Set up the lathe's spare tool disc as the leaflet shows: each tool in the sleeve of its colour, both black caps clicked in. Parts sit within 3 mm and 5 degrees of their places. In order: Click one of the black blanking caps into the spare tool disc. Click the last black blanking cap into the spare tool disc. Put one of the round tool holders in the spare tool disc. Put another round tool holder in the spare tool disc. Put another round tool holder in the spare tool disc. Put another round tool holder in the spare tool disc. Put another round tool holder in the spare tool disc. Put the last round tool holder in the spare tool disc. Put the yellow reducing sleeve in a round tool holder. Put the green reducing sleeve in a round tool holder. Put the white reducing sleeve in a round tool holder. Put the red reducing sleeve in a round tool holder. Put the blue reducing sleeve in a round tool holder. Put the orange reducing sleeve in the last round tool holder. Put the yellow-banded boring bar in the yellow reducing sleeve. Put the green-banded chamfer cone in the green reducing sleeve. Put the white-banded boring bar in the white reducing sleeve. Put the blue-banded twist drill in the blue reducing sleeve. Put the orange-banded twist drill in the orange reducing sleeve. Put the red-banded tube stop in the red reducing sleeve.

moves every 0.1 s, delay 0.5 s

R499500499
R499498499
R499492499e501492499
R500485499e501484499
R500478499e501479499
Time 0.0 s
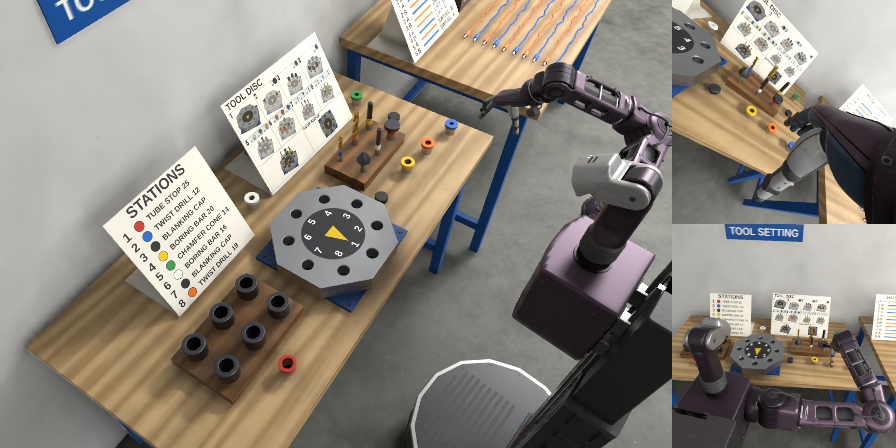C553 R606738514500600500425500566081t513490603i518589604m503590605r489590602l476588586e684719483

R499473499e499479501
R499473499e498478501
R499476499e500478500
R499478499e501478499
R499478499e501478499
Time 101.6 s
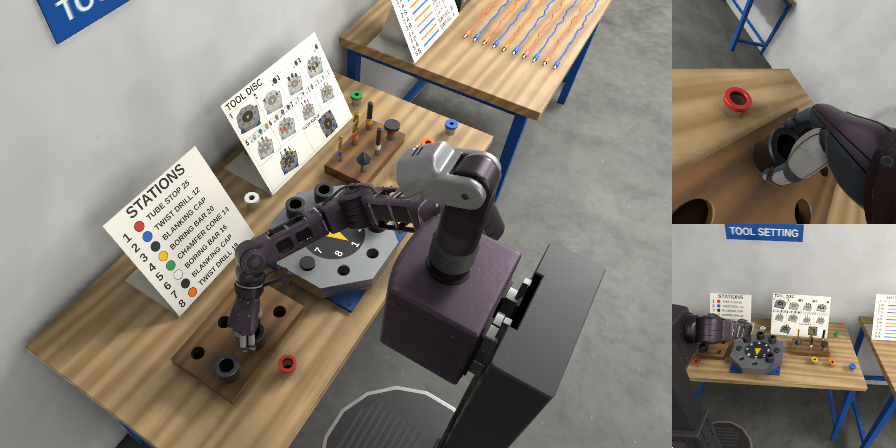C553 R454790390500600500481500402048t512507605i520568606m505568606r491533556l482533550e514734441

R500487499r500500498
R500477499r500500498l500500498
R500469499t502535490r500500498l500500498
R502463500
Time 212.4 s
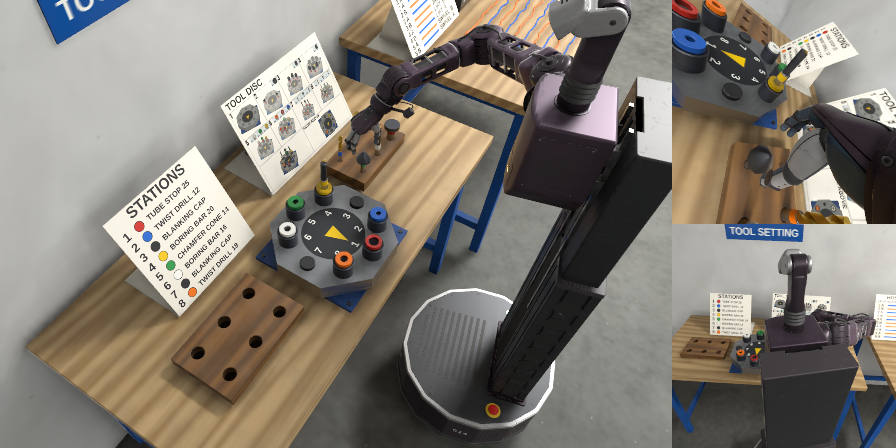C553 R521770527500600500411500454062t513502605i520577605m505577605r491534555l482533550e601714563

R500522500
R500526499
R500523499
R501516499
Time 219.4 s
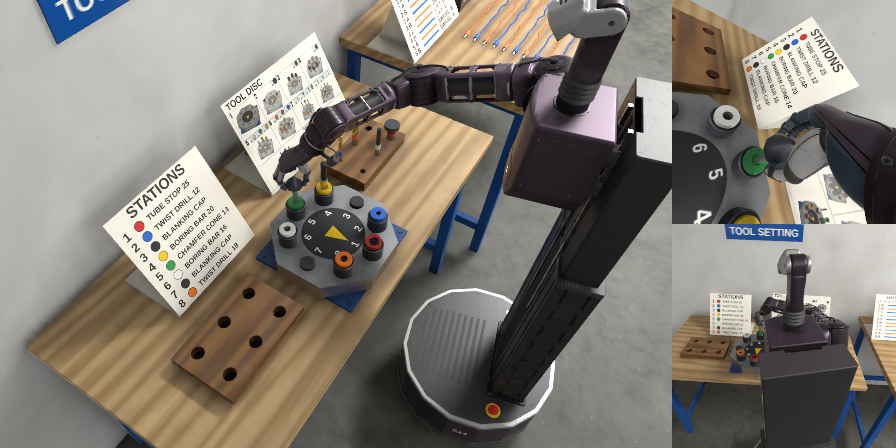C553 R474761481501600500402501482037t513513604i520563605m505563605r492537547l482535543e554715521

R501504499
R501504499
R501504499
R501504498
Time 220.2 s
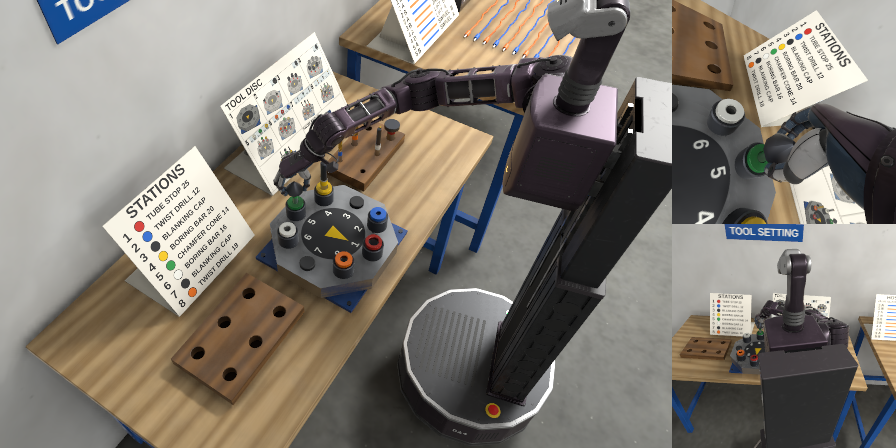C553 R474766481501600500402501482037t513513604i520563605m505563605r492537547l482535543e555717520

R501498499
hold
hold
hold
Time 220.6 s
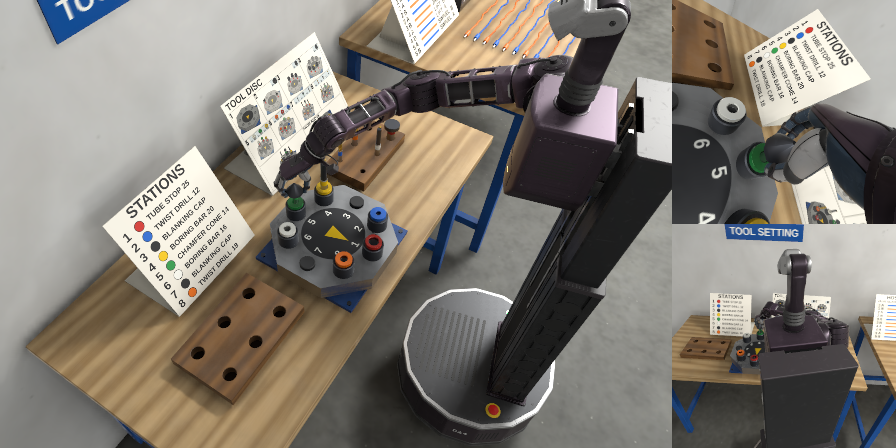C553 R474767481500600500402500482037t513513604i520563605m505563605r492537547l482535543e555718520

hold
hold
R501500500t501512499i499494499m500494499
Rt500501500i500499500m500499500
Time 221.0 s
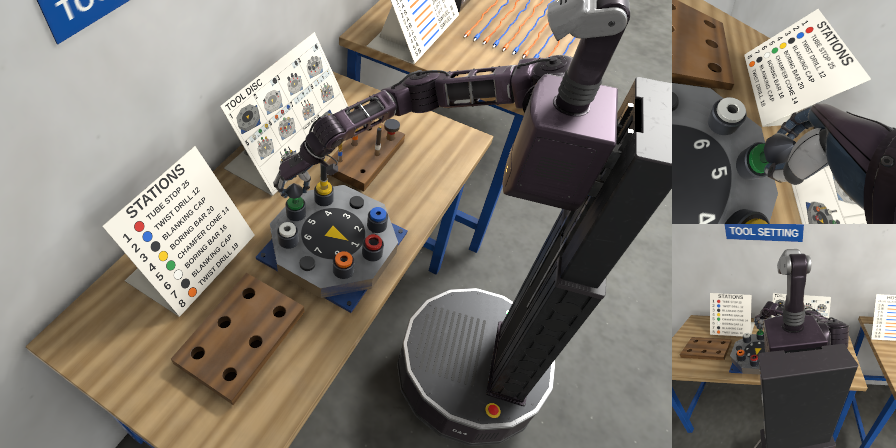C553 R474767481501600500402501482037t513513604i520563605m505563605r492537547l482535543e555718519

R501500499t500498500i500502500m500502500
Rt500496500i500504500m500504500
Rt500492500i500509500m500509500r500500501l500500501
Rt500492500i500510500m500510500r500498503l500499503
Rt500495500i500507500m500507500r500497504l501497504
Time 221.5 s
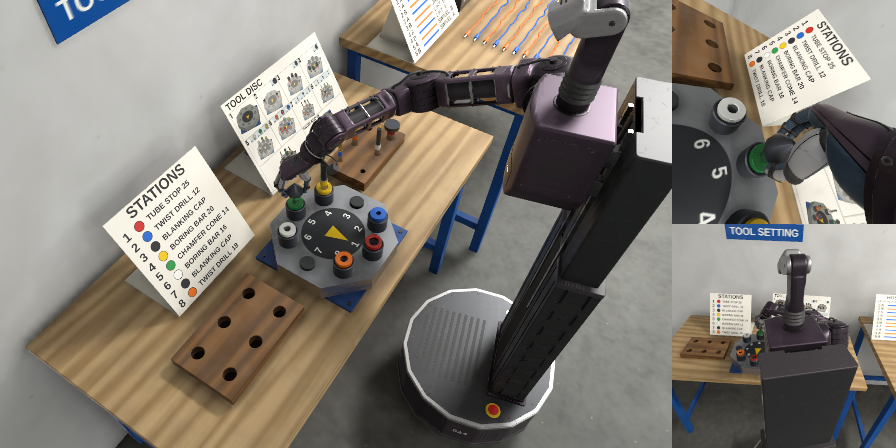C553 R474767481501600500402501482037t513513604i520563605m505563605r492537547l482535543e555718520

Rr500499503l500499503
Rr500500502l501498503
Rr500500502
R501496499l501499502
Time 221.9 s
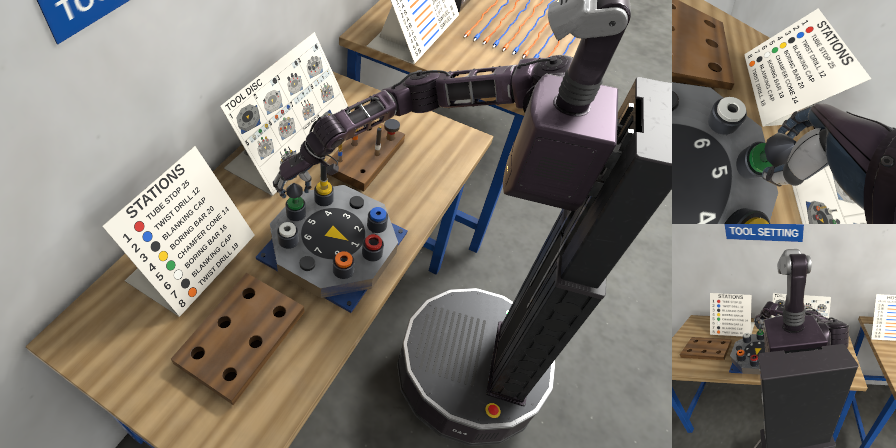C553 R474767481501600500402501482050t513507604i520570605m505570605r492536547l482535543e555718520

R501488499r500500502
R501477500l500500501
R501464499500499500500r500500502
R503459502
R509460509500498500500l500501501
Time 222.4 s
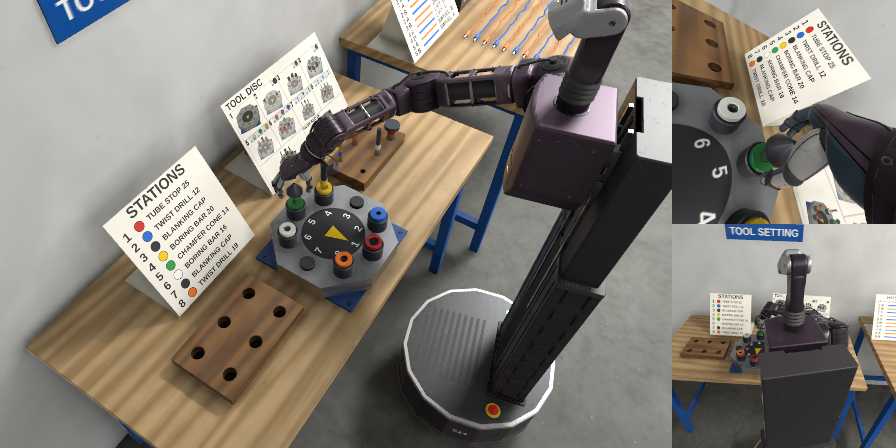C553 R474767481501600500402501482058t513503604i520575605m505574605r492534552l482532548e555718520

R517468518500497500500r500500501
R526475528500495500500e518490537
R533484535500495500500e526493543
R538491540500495500500
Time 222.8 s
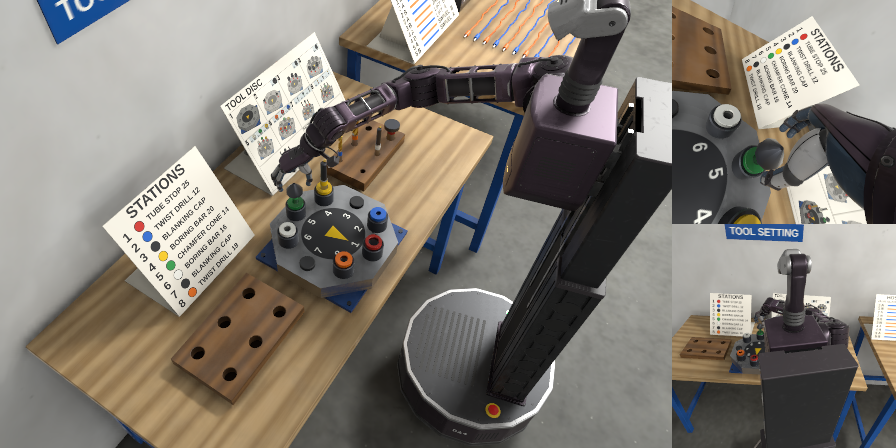C553 R475759481501600500402501482058t513503604i520575605m505575605r492534554l482532549e554714522

R539497540500495499500
R539499540500495499500
R539500541500495499500
R539500541500495500500
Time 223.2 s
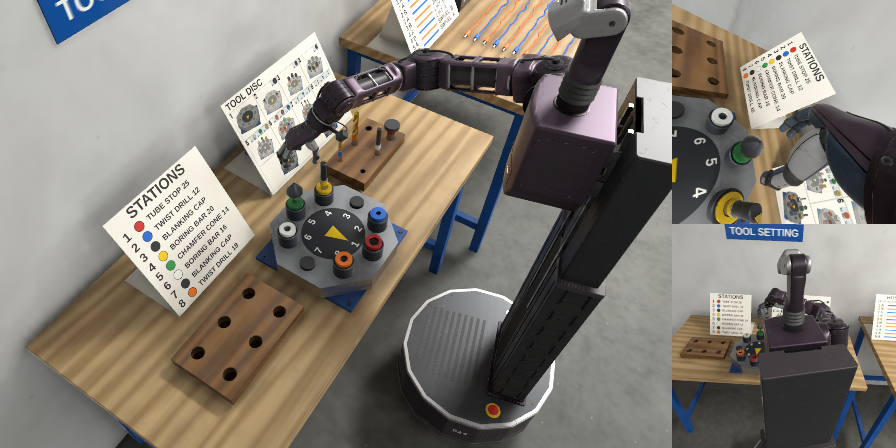C553 R480745488500600500402500478058t513504604i520575605m505575605r492534555l482533550e558709532

R539501542500495499500
R539501541500495499500
R539504541500495499500
R538507541500495500500
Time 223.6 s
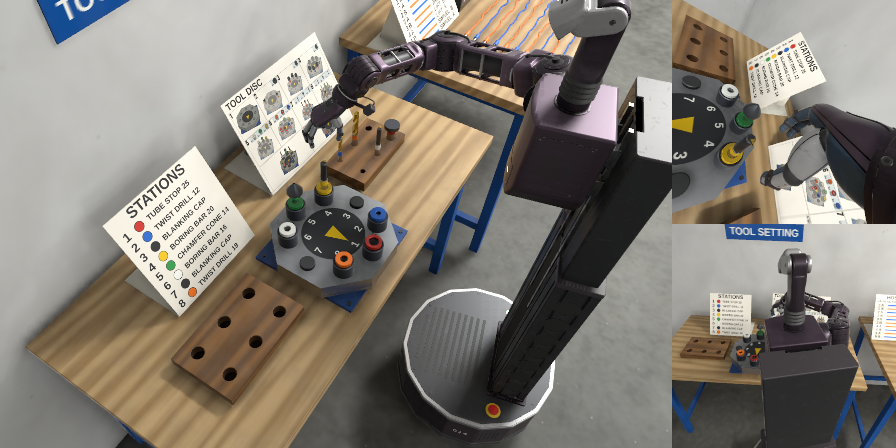C553 R496743505500600500404500471058t513504604i520575605m505575605r492534555l482533550e573709549

R536512539500495500500
R534520536500495499500
R529528530500496499500
R520535521500496500500
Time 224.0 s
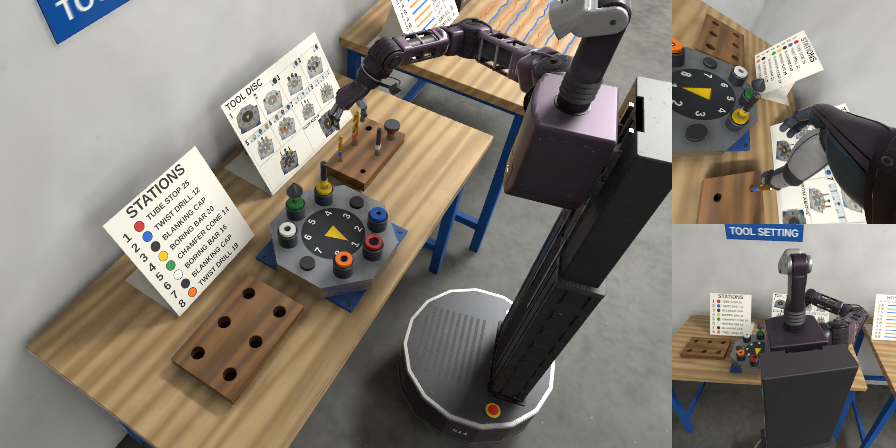C553 R512743522500600500406500465058t513504604i520575605m505575605r492534555l482533550e592707561

R512536512500497500500
R505529504e502505499
R501520501500499499500
R500510499
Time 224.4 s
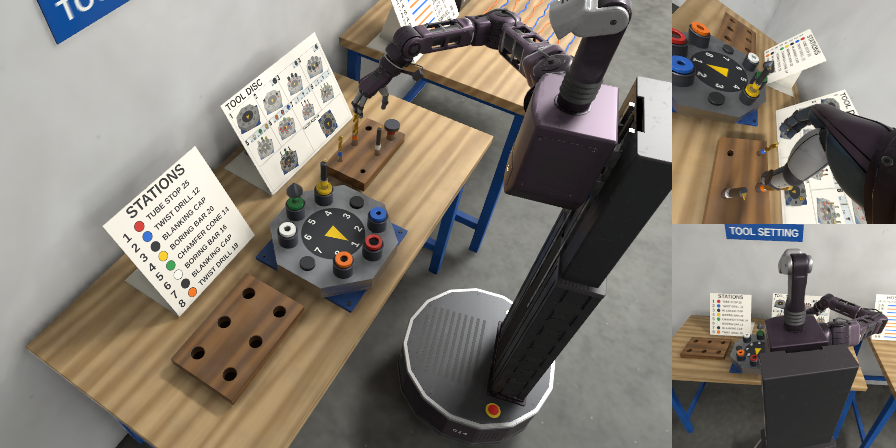C553 R527748539500600500409500458058t513503604i520575605m505575605r492534555l482533550e611705567

R500504499
hold
hold
hold
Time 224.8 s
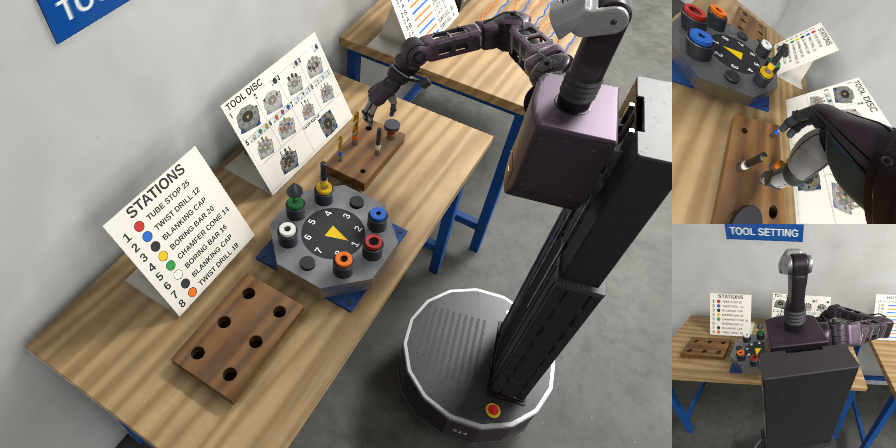C553 R533761545500600500411500454058t513503604i520575605m505575605r492534555l482533550e617707567

hold
R500499498
R499499498
hold
hold
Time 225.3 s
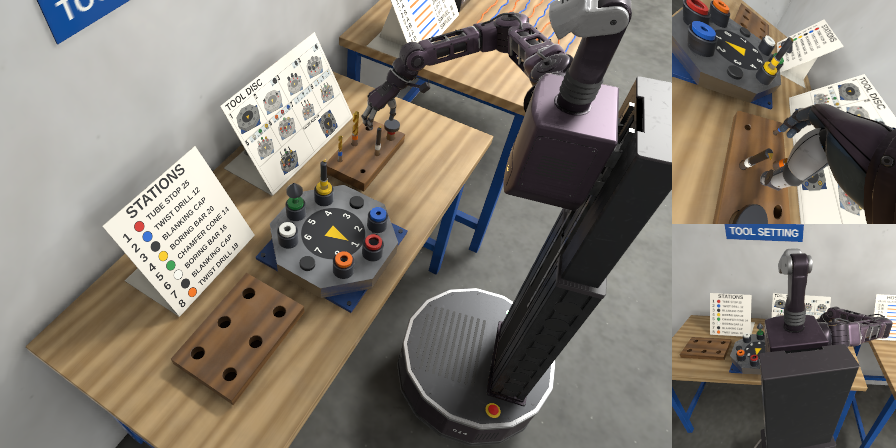C553 R533764545501600500411500454058t513503604i520575605m505575605r492534555l482533550e617708567

hold
R500507498t500512500i500489500m500489500
R499515498t500513500i500488500m500488500
R499523498t499507500i500492500m500492500
R500526499t500505500i499498500
R500523498i500497500m500497500
R501517498t500499500i500499500m500499500
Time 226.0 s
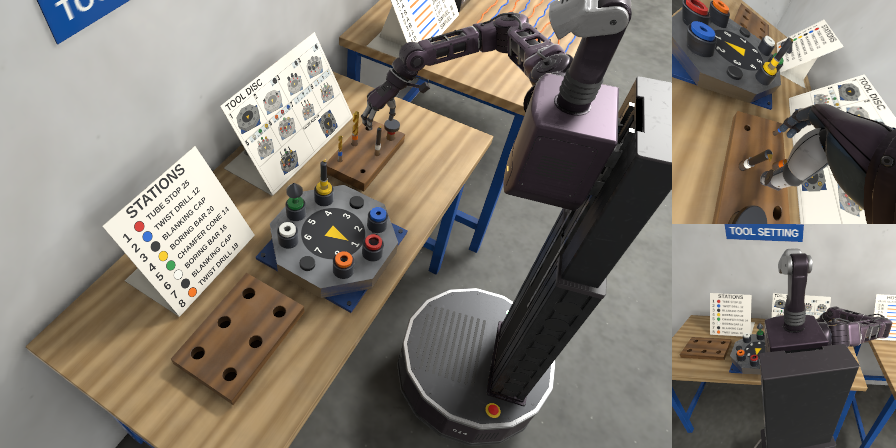C553 R533764545500600500411500454058t513503604i520575605m505575605r492534555l482533550e616708567

R501509499t500508499i500494499m500495499r500500499l500500499
Rt499500500i500499500m501500500r500499500l501500500
Rt500507499i499497500m500497500l500500499
Rt500498500i500502500m500501500r500500501l500500501
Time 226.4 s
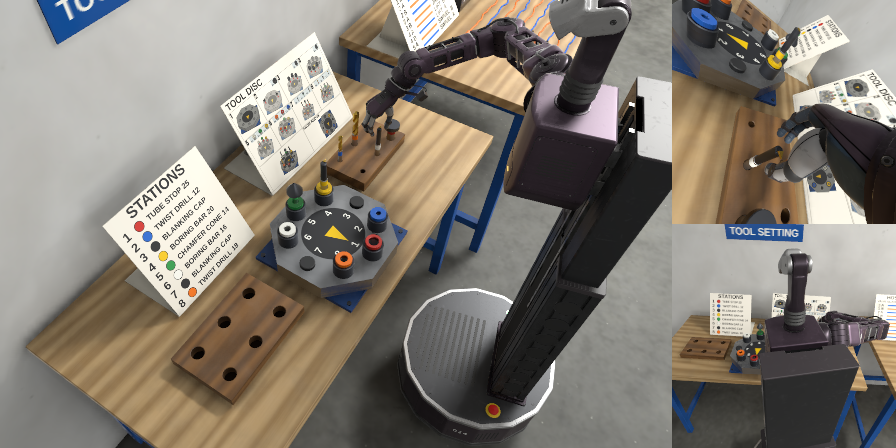C553 R532772545501600499411500454038t513514604i520564605m505564605r492534555l482533550e615711566

Ri500501500
Rt500503500i500496500m500496500
Rt500504500i500496500m500496500
Ri500496500
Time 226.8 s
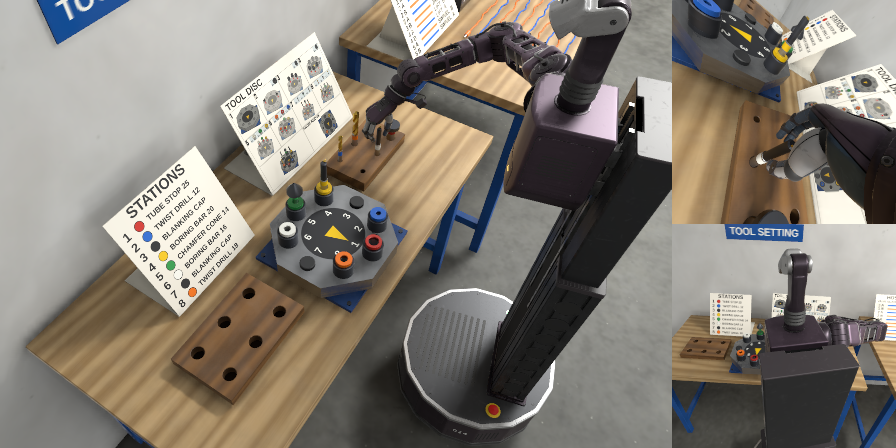C553 R533777545501600500411500454029t513519604i520560605m505561605r492534555l482533549e614713565

Rt500503500i500496500m500496500
Rt500503500i500496500
Ri500496500m500496500
Rt500503500i500496500m500496500
Rt500503500i500496500m500496500
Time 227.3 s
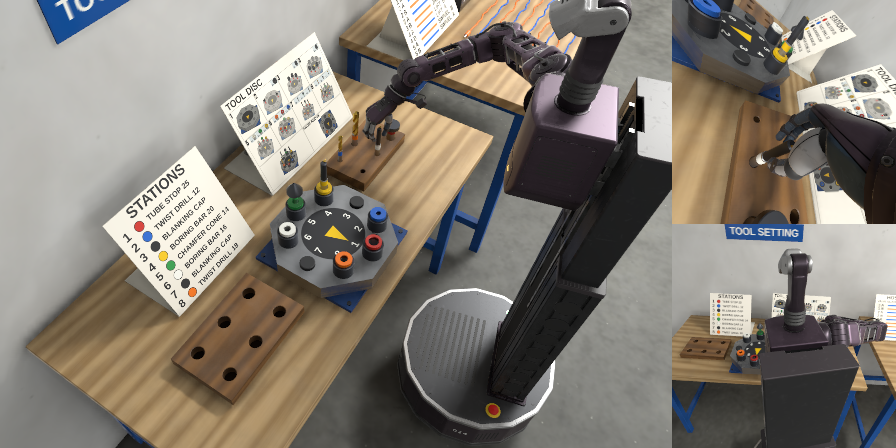C553 R532777545500600500411500454023t513521604i520557605m505558605r492534556l482533550e614713565

Rt500503500i500495500m500496500
Rt500503500i500495500m500496500
Rt500504500i500495500m500496500
Rt500499500i500498500m500496500
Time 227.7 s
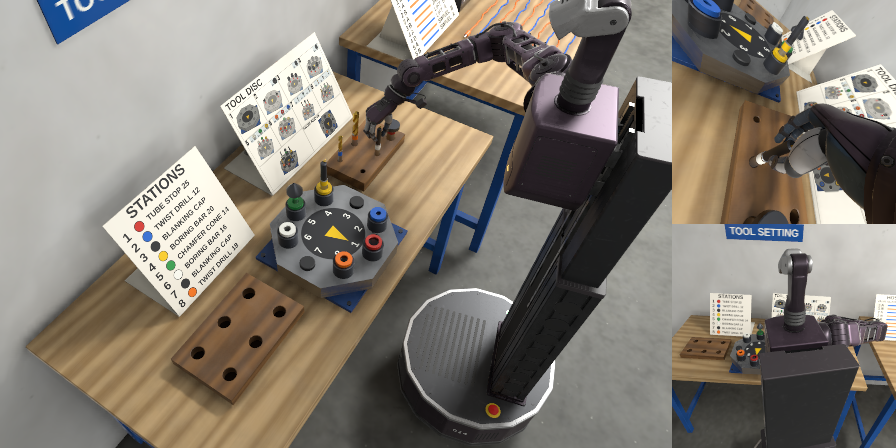C553 R532777545500600500411500454016t513524604i520553605m505554605r492534556l482533550e614713565

Rt500501500m501500500
Rt500506498i499497499m500499499r500500499l500500499
Rt501511497i499496498m500498498r500500497l500500498
Rt501509498l501500498
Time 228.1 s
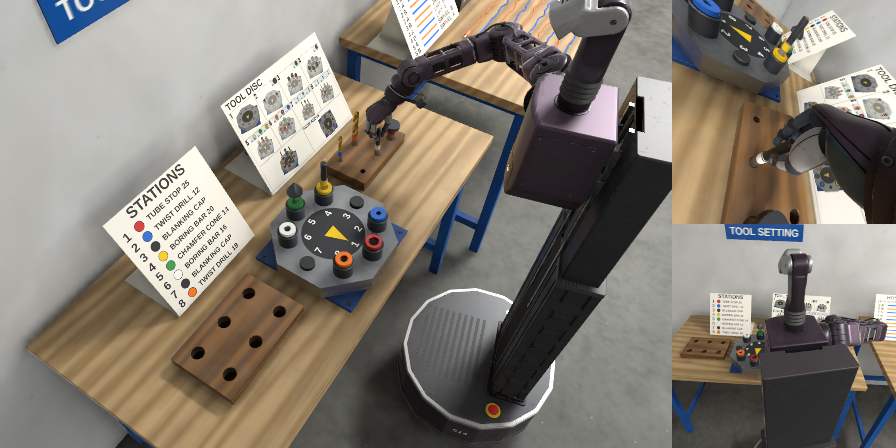C553 R532777545500600500411500454009t513527604i520548606m505549605r492534556l482533550e614713565

R500495499m500497499l501500498
R500487499i499495499r500500498l501500498
R499478499t501508498m499496499r500500498l500500498
R500472499m499495498r500500498l500500498
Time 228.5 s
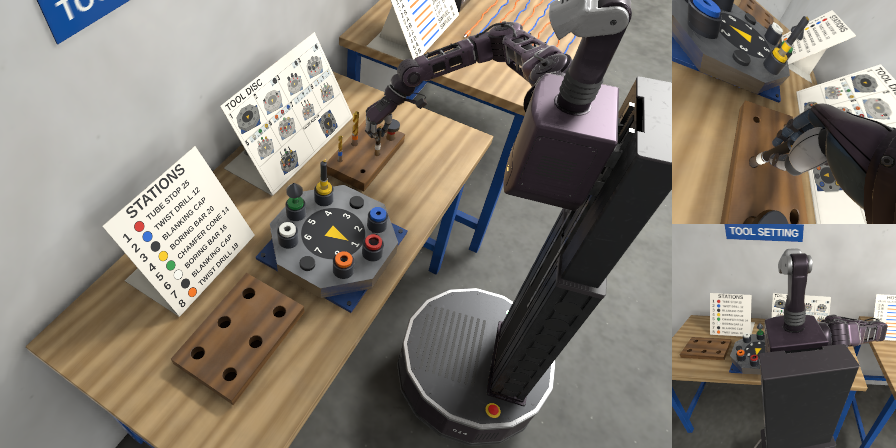C553 R532777545500600500411500454008t513527604i520547606m505548605r492534555l482533550e614713565

R500468499t501509497i499494498r500500498l500500498
R500464499t501510497r500500498
R500460496t501511497i498493498m500495498r499500498l500500498
R499456490r499501498
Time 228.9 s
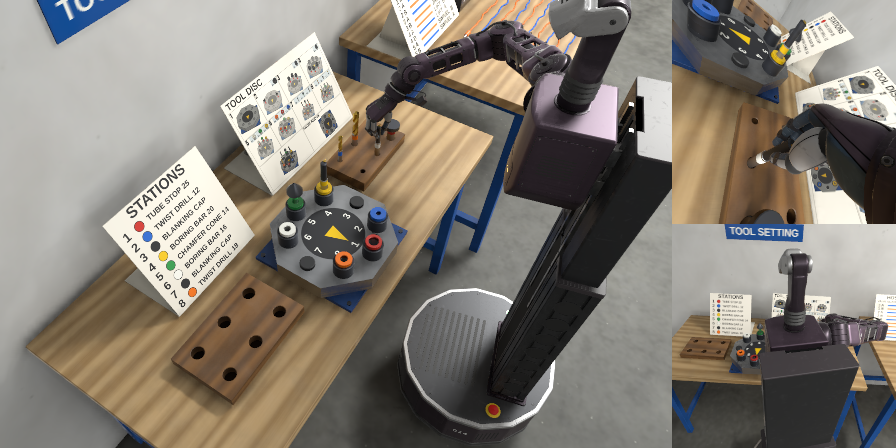C553 R532774545500600500411500454007t513528604i520547606m506548605r492534552l483533547e615712566

R496457480
R493461467e487490501
R491471456
R488479449
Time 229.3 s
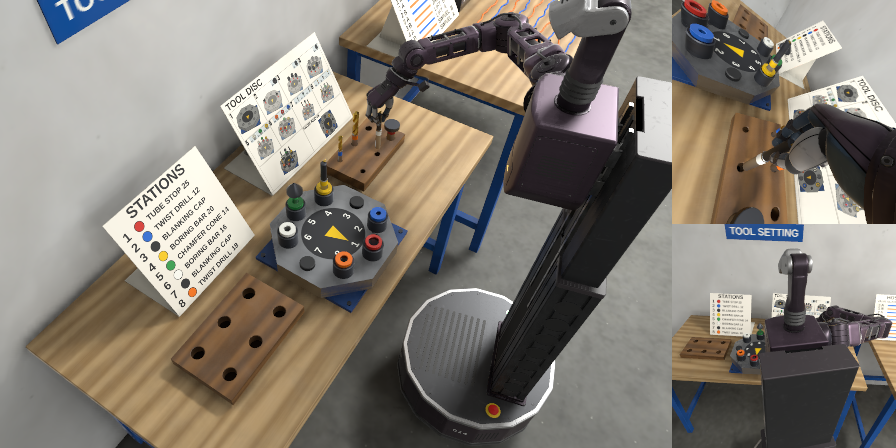C553 R532761545500600500411500454006t513528604i520547606m505547605r492534550l482533545e616708567

R486487446i499493497r500501499l500501499
R484492445
R481495444500500501500
R478498445
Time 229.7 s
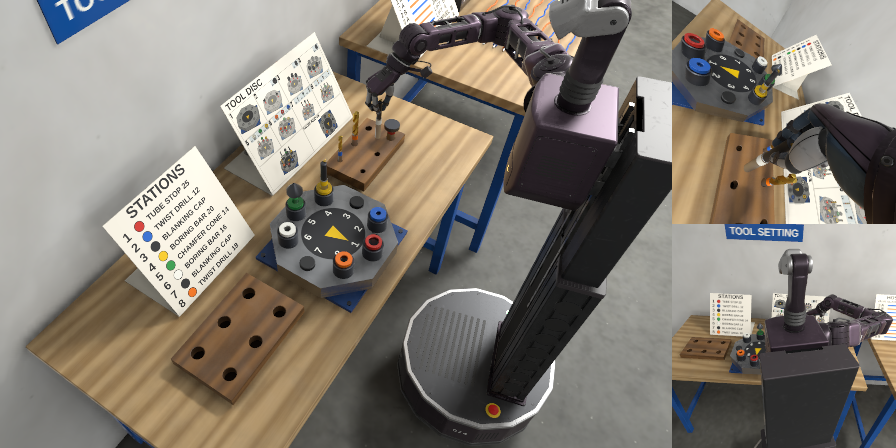C553 R530744535500600500411500454006t513528605i520547606m505547605r491534548l482533544e614703568

R475499447
R472499450
R469499452e455500468
R466499454e456488467
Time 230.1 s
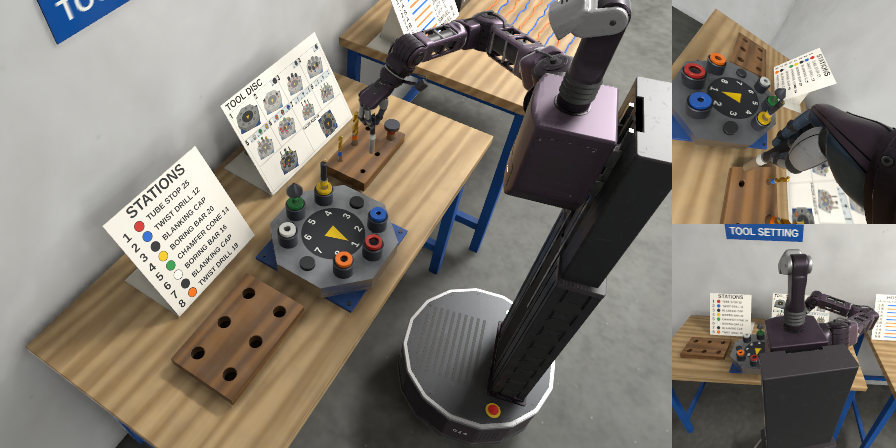C553 R524740514501600500411500454006t513528605i520546606m505547605r491535547l482534543e599705565

R462498456e459489464
R459498460e463494460
R457499463e466495457
R456499466
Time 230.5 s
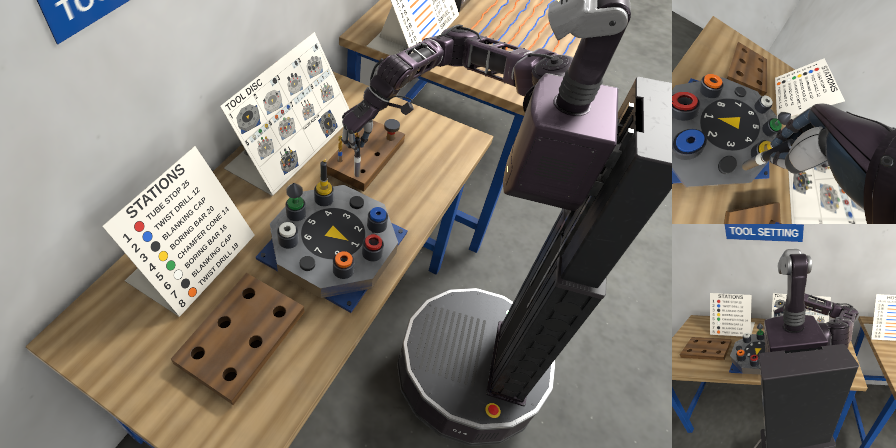C553 R513740493500600500411500454006t513528605i520546606m505547605r491535547l482534543e580709554

R458500469
R460500472
R464503476
R468508480
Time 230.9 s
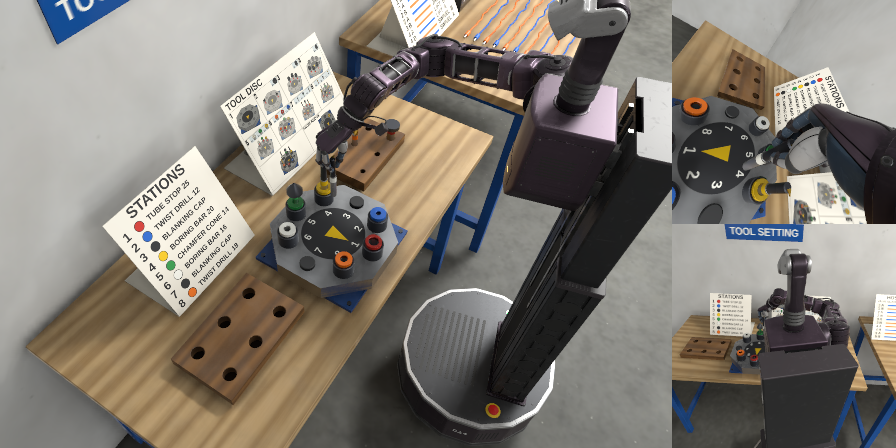C553 R496739476501600500411501454006t513528605i520546606m505547605r491535547l482534543e562706539

R476512486e491495469
R485516492e495494481
R493514498e498497492
R498508500e499499497
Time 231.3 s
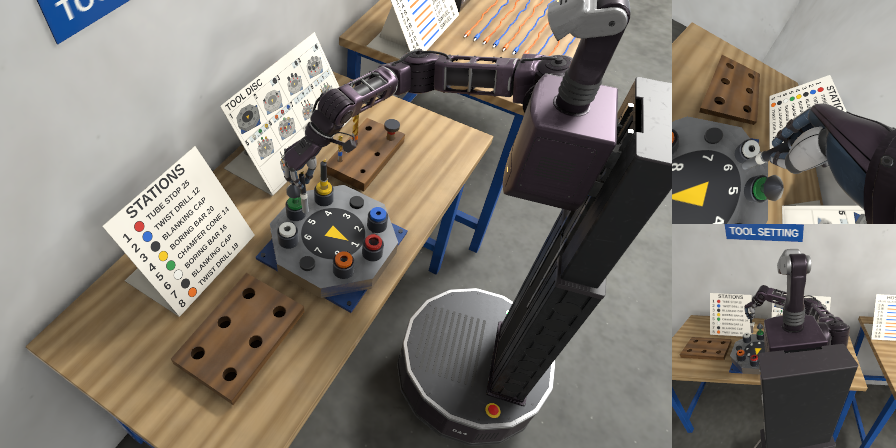C553 R479740463501600500411501454006t513528605i520546606m505547605r491535547l482534543e551704520

R500502500e500498500
hold
R501499500
hold
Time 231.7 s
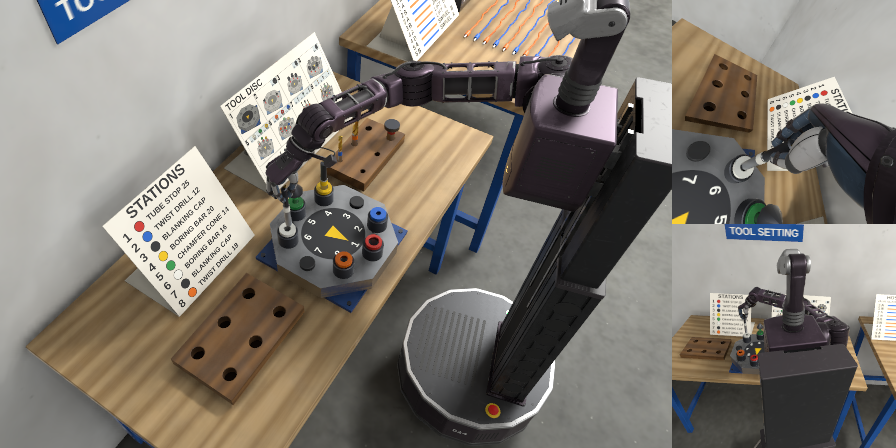C553 R470746458501600500411501454006t513528605i520546606m505547605r491535547l482534543e547702507

hold
hold
hold
R502499500
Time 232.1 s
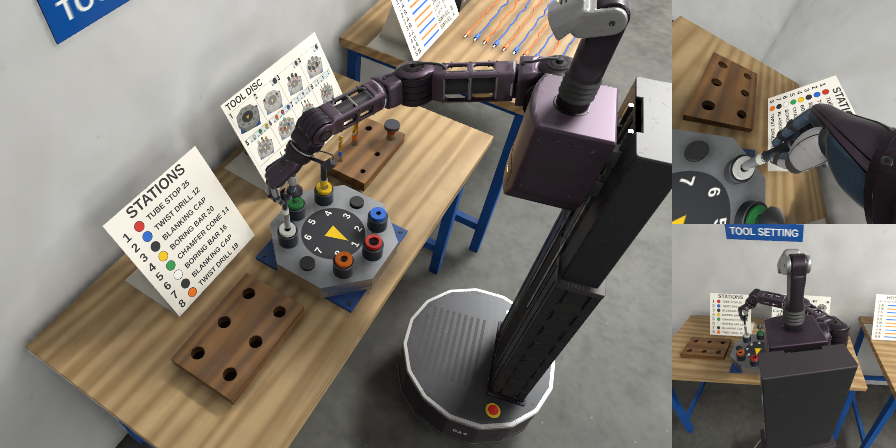C553 R470747458500600500411500454006t513528605i520546606m505547605r491535547l482534543e546701506

hold
hold
hold
hold
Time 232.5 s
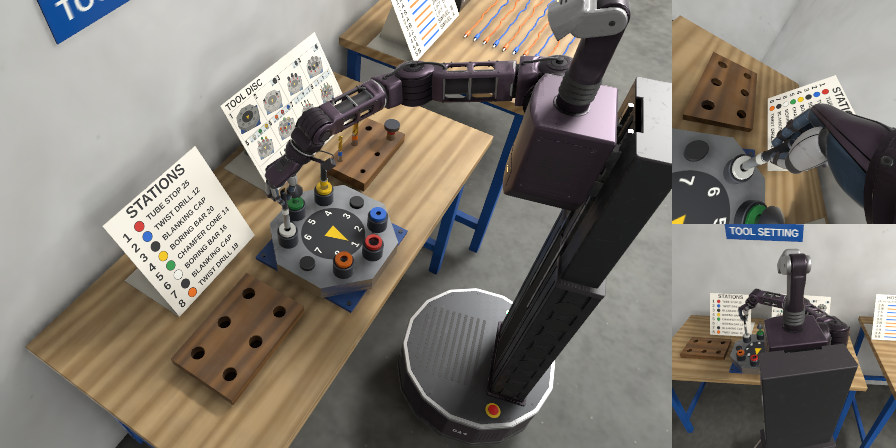C553 R470747458500600500411500454006t513528605i520546606m505547605r491535547l482534543e546701506

R501501500
R502504500501500501500
R502505500501500502500
R502505499
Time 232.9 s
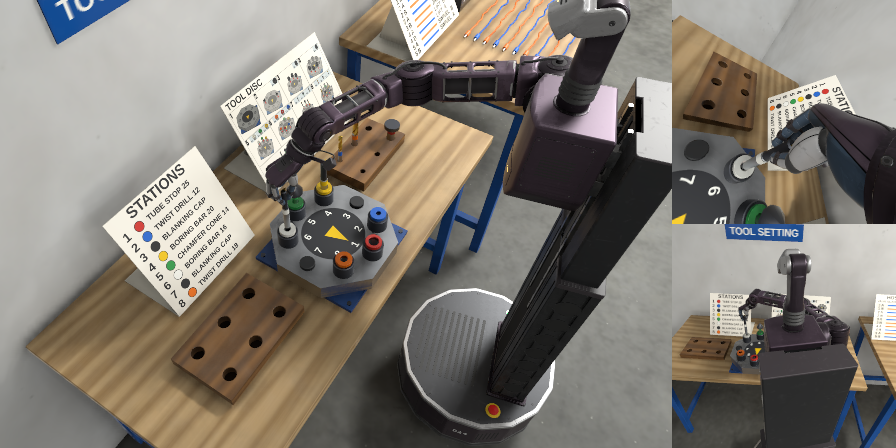C553 R470747458500600500411500454006t513528605i520546606m505547605r491535547l482534543e546701507

R502505499500500501500
R502505499
R501505499
R501505499
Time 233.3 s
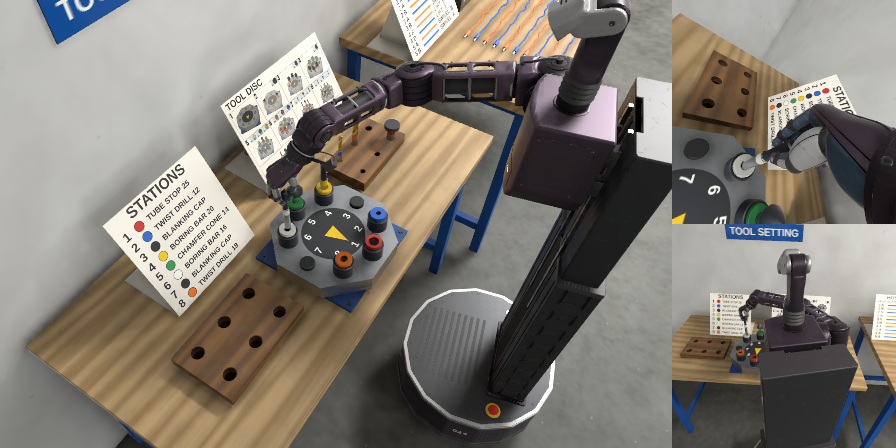C553 R470749459499600501411499454006t513528605i520546606m505547605r491535547l482534543e547702507

R501505499
R501505499
R501505499
R501505499
